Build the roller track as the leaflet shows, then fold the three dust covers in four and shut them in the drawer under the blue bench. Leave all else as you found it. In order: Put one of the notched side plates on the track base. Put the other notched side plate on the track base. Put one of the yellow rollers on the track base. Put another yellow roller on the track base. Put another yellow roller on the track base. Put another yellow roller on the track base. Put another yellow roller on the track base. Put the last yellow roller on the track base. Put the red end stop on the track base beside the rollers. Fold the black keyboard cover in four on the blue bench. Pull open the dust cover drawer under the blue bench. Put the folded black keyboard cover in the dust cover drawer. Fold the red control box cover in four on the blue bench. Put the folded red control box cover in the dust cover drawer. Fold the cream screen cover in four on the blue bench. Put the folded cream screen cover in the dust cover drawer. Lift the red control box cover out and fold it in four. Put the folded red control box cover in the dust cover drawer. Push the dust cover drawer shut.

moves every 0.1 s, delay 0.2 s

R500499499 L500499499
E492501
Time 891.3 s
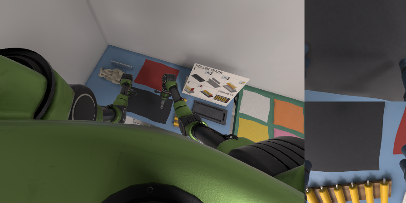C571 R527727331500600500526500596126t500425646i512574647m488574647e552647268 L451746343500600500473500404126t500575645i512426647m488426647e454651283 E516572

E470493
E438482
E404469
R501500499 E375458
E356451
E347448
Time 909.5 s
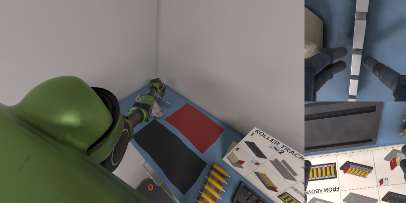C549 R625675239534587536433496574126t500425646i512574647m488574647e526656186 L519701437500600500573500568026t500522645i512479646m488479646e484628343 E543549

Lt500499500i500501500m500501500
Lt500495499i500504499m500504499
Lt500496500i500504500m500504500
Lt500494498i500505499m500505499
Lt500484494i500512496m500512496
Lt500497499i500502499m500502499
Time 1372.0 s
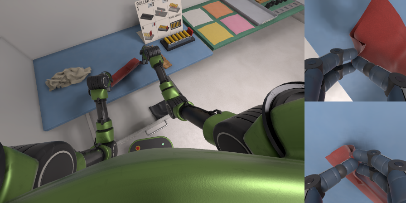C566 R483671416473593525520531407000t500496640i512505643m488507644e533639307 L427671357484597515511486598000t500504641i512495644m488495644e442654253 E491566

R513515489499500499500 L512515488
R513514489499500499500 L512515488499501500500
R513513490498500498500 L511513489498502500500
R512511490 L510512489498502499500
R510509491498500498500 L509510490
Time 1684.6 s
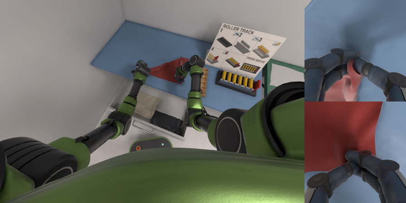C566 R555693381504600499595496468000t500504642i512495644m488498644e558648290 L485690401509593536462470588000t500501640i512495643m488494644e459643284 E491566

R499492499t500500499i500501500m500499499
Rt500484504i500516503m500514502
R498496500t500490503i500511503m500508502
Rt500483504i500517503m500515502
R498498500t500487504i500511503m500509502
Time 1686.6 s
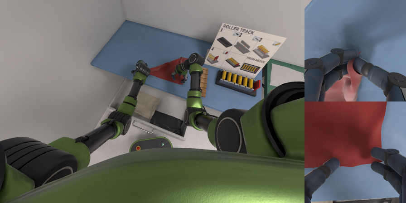C566 R553690381504600499595496468046t500468645i512531647m488531647e557648291 L485690401509593536462470588000t500501640i512495643m488494644e459643284 E491566

hold
R500502499500500501500
R501505499
R501507499501500501500
R501507499501500501500
R501506499
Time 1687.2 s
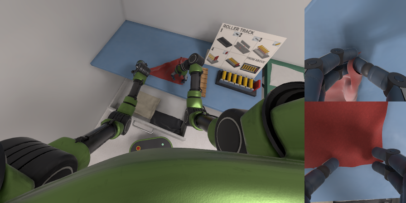C566 R553691381503600499595497468048t500467645i512532647m488532647e557648291 L485690401509593536462470588000t500501640i512495643m488494644e459643284 E491566

R500504499
R500503499
R499503499
hold
hold
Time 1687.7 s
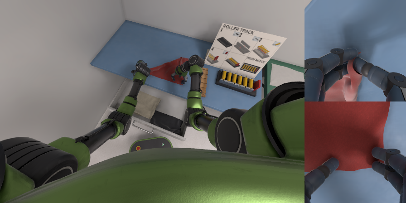C566 R553693381502600499595498468048t500467645i512532647m488532647e557648291 L485690401509593536462470588000t500501640i512495643m488494644e459643284 E491566

hold
Rt500502500i500497500m500498500
Rt500508499i500493499m500493499
Rt500513497i500489498m500489498
Rt500514497i500490498m500489498
Ri500492499m500492499
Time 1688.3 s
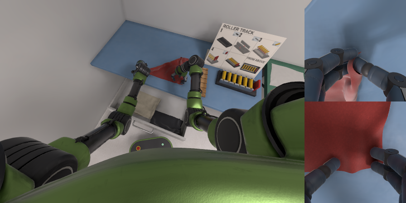C566 R553693382502600500595498468040t500471645i512528646m488528646e558648291 L485690401509593536462470588000t500501640i512495643m488494644e459643284 E491566

Rt500503500
Rt500500501i500498500m500499500
Rt500496502i500503501m500503501
Rt500494503i500504502m500504502
R500500499t500494503i500505502m500505502
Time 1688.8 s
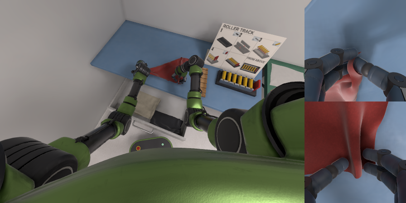C566 R553693381502600499595498468021t500482643i512519645m488519645e557648291 L485690401509593536462470588000t500501640i512495643m488494644e459643284 E491566

Rt500496502i500501501m500501501
hold
Rt500501500i500498500m500498500
Rt500509497i500493498m500493498
Rt500515494i500488496m500488496
Rt500514495i500489497m500489497
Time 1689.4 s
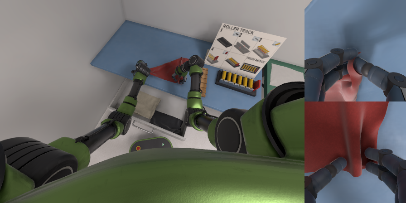C566 R553693382502600500595498468026t500479645i512522646m488522646e558648291 L485690402509593536462470588000t500501640i512495643m488494644e459643284 E491566

R499500499500500499500t500506498i500494499m500494499
Rt500500501i500499501m500500501
Rt500498503i500502502m500502502
Rt500497503m500503502
hold
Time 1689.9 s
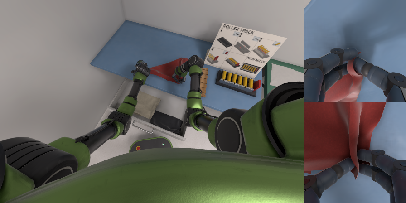C566 R553694381503600499595497468004t500490641i512511644m488511644e557648291 L485690401509593536462470588000t500501640i512495643m488494645e459643283 E491566

hold
Rt500498501i500502501
Rt500502500i500499500m500499500
Rt500508497i500494498m500494498
Rt500513494i500490496m500490496
Rt500511495i500491497m500491497
Rt500516491i500486494m500488495
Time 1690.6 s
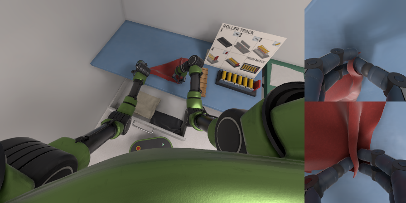C566 R553693382503600499595497468003t500491643i512511645m488510644e557648291 L485690401509593536462470588000t500501640i512495643m488494645e459643284 E491566

Rt500519489i500483492m500485493
R500499499t500520488i500483492m500485493
Ri500483492m500485493
Rt500520489
Rt500520488
Rm500485492
Ri500483491
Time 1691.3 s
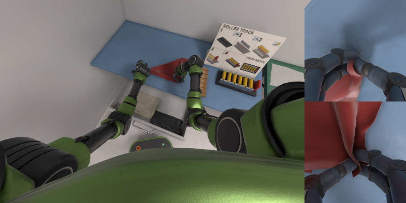C566 R553693381503600499595497468000t500495641i512507644m488505643e557648291 L485690401509593536462470588000t500501640i512495643m488494645e459643284 E491566

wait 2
R500486499502501500500 L498487501500500501500
R500474499504501500500 L498476502
R499463498505502500500 L497465503499500501500
R499459498506502500500 L497462503
R498458498506502499500 L496460503498500500500
R498458498506501499500 L497461503
R498458498506501499500 L497461504498500500500
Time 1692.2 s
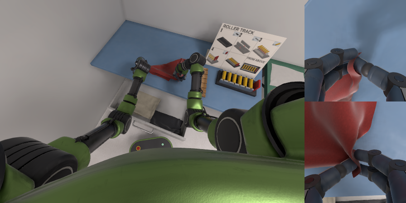C566 R553685381503600504594499466000t500495641i512507644m488505643e557648290 L485682402509593535463470588000t500501640i512495643m488494645e459642285 E491566

R499458498506501500500 L497460504
R499458497507501500500 L497460504
R499458496507501499500 L498460504
R498458494508502498500 L498459505
R498458493508502498500 L499459506
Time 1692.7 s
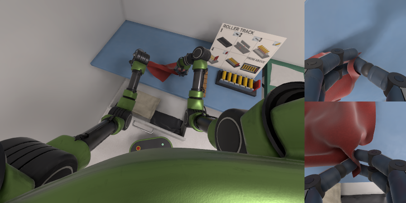C566 R552669382503599512594501465000t500495641i512507644m488505643e557648290 L484667404509594533463472589000t500501640i512495643m488494645e460639289 E491566

R498458493508502498500 L499459506
R498458493508501498500 L499459507
R498458493508501498500 L499459506
R497459493508501498500 L499460506
R497459492508501498500 L498460506
